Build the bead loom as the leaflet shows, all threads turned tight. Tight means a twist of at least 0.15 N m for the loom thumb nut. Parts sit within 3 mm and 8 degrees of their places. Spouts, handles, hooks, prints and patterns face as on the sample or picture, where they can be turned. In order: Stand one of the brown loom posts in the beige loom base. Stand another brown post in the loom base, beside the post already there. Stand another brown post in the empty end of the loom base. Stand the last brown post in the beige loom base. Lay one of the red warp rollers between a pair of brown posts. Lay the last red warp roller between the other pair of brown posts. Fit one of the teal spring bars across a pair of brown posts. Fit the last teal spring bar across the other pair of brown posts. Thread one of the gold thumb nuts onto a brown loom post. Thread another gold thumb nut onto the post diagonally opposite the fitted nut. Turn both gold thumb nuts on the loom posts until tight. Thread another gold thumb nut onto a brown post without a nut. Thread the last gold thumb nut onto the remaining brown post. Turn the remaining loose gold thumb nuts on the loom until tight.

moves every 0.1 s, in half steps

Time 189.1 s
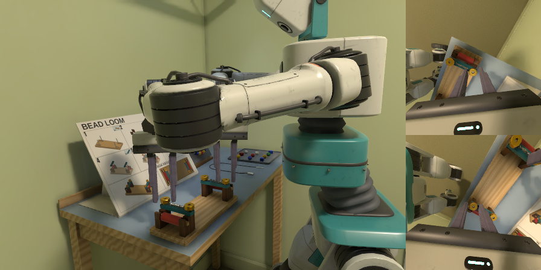C511 R517570438500600500401500515033e520494512 L476570406499600500400499495033e498509335

R500500500500390500500 L500500500500390500500e500500500
R500500500502390499500 L500500500500390500500
R500500500502390499500 L500500500500390500500
R500500500500390500500 L500500500500390500500
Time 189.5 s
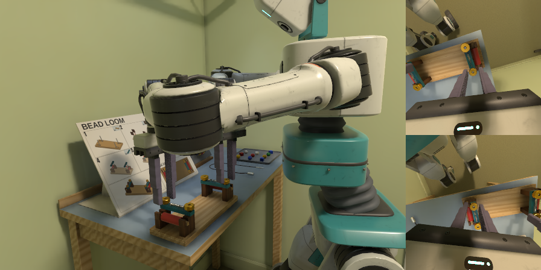C511 R517570437500600500429500430033e520495512 L476570406500600500445499417033e498509335

R500500500500390500500 L500498500500390500500
R500500500500390500500 L500500500500390500500e500500500
R500500500500390500500 L500500500501390502500
R500500500500390500500 L500500500501390502500
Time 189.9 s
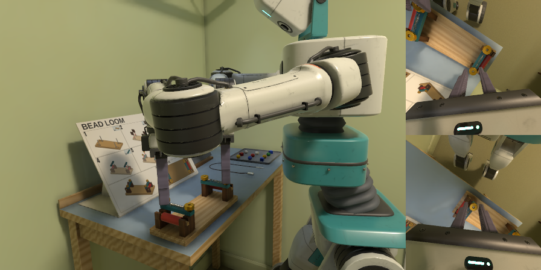C511 R517570438500600500504500400033e520495512 L476570406499600500525500403033e498510335

R500500500500396500500 L503500500500398500500
R500500500500436500500 L500500500500436500500
R498500501500478500500 L500500500500476500500
hold
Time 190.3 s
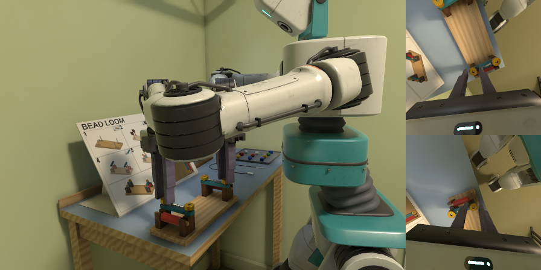C511 R517570438500600500551500414033e520496513 L476570406500600499568500427033e498511335

L500500500
R500500500500500500485 L500500500500502500484
hold
hold
hold
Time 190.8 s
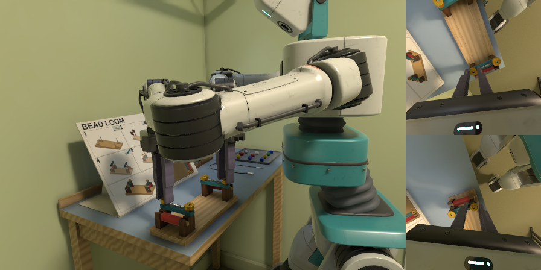C511 R517570438500600500551500414033e520496513 L476570406500600500568500426023e498511335

hold
R500500500
R500500500502508499500 L500502500500508500493
R499502498502546499492 L500502500500546500504
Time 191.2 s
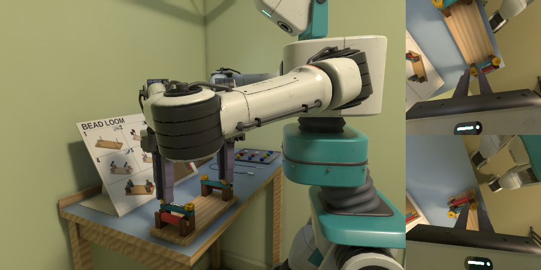C511 R517570438500600500549500413024e520496512 L476570406500600500566500425023e498511335

R500504497500588500500 L500504500500586500500e498492501
R499504498501606502500e499496496 L501506502499606498500
R499504498500610500500 L501506502499610498500
R499504498500610500500 L500504500499610498500
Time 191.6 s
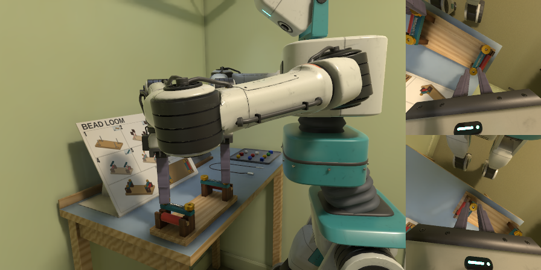C511 R517570437500600500489500401024e520495512 L476570406499600499510500400023e498510335

R499504498500610500500 L502504499499610498500
R499504498500612500500 L502504499499610498500
R499504498500612500500 L502504499499612498500e498492501
R500504500500610500500 L502504499499612498500
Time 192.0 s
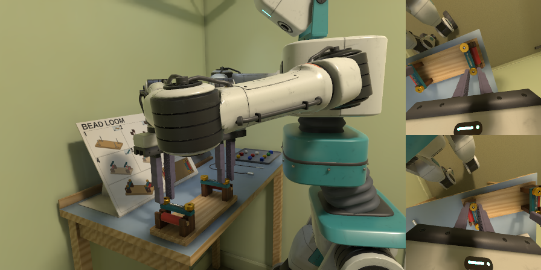C511 R517570437501600500413500450024e520495512 L476570407499600500425500433023e498509335

R500504500501610502500e500492500 L502504499499610498500
R500504500501610502500 L500504497499610498500
R500504500500612500500 L500504497499610498500
R500504500500612500500 L500504497500610500500e500492500
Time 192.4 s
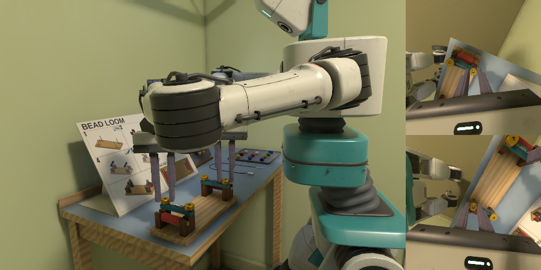C511 R517570437500600500405500530024e520494512 L476570407500600500401500510023e498509335

R502504499500610500500 L499504498500610500500
R503504500500610500500 L499504498500610500500
R503504500500610500500 L499504498498610501500
R502504499500610500500 L499504498498610501500
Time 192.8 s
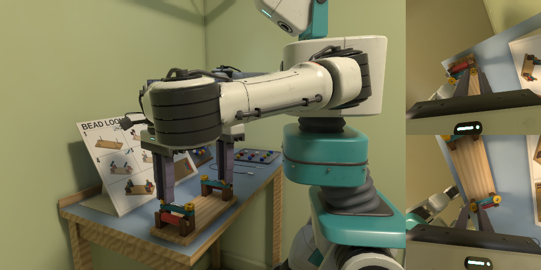C511 R517570437500600500458500591024e520494512 L477570407500600500440500580023e498508335

R502504499500610500500 L499504498500610500500e500492497
R503504497500612500500e500492500 L499504498499610498500
R503502497500612500500 L499504498499612498500
R502502499499612498500 L500502500500612500500
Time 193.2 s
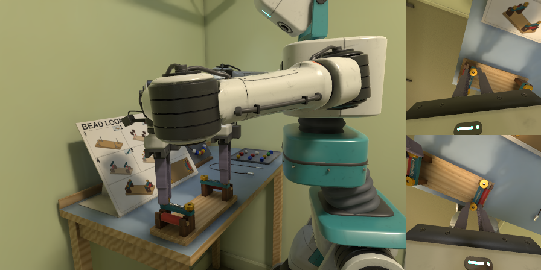C511 R517570437500600500538500593024e520492512 L476570406500600499519501598024e498506335

R500502497499612498500 L500502500500612500500
R499502498500612500500 L500500500500612500500
R500500500500604500500 L500500500499604498500
R500500500500566500500 L500500500500566500490
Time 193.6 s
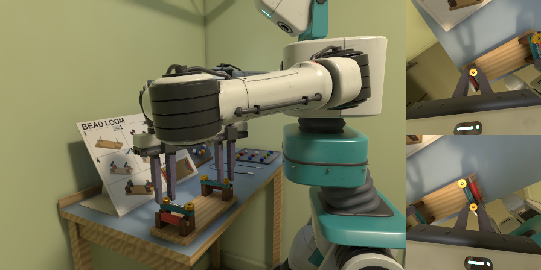C511 R517570437500600500593500537024e520492512 L476570406500600499584501554024e498506335

L500500500500524500500
hold
R500500500500502500504
L500500500500500500504
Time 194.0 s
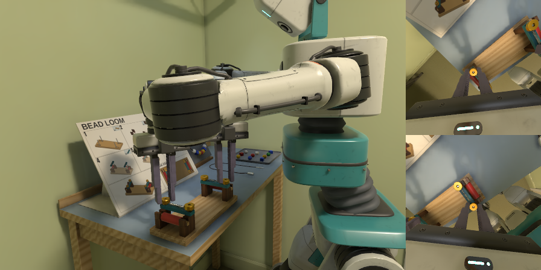C511 R517570437500600500597500526023e520492512 L476570406500600500589500545023e498506335

hold
hold
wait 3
R500500500500500500520 L500500500500500500520
hold
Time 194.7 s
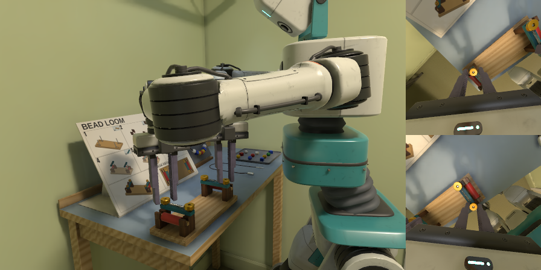C511 R517570437500600500597500526024e520492512 L476570406500600500589500545043e498506335

hold
hold
hold
hold
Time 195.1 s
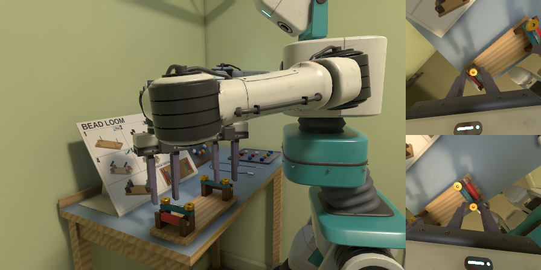C511 R517570437500600500597500526044e520492512 L476570406500600500589500545043e498506335

R500492500 L500492500
R500474500 L500474500e499480498
R500454500 L500452500
R500436500 L500436500
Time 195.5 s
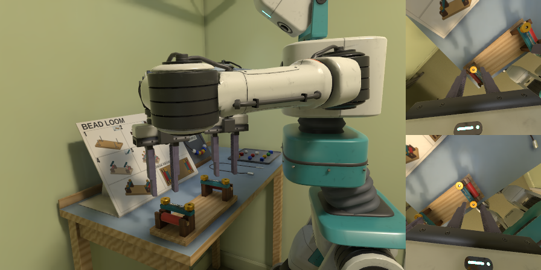C511 R517565437500600500597500526044e521489512 L476565406500600500589501545043e498503335

R500428500 L500428500
R500424500 L500426500
R500430500 L500430500
R500442500 L500442500
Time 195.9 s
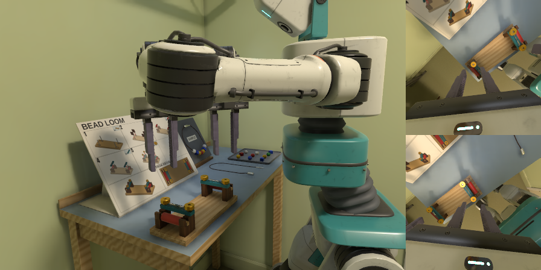C511 R517547437500600500597500526044e522481512 L476547406499600500589501545043e497497336

R500462500 L500462500
R500484500 L500484500
hold
hold
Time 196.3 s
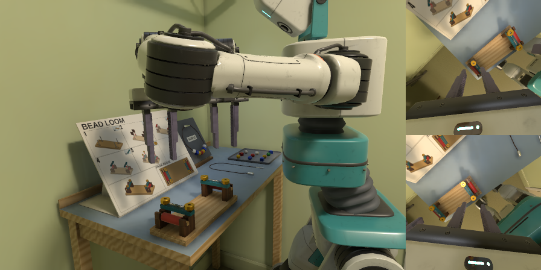C511 R517544437500600500597500526044e523478512 L476544406500600500589500545043e497495337

L500500500
hold
hold
hold
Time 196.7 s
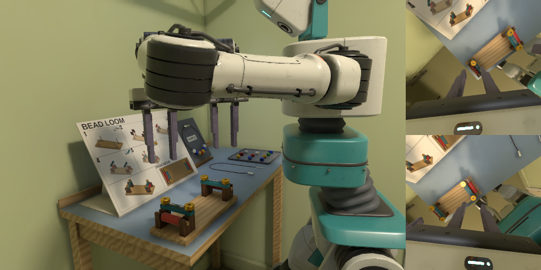C511 R517544437500600500597500526044e523478512 L476544406500600500589500545043e497495337

hold
hold
hold
hold
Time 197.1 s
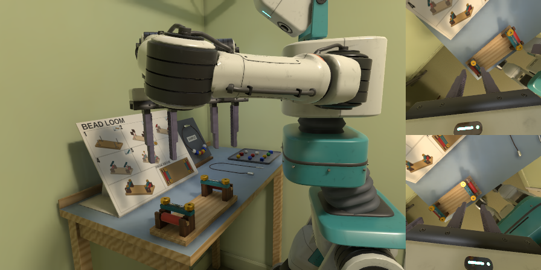C511 R517544437500600500597500526044e523478512 L476544406500600500589500545043e497495337

done
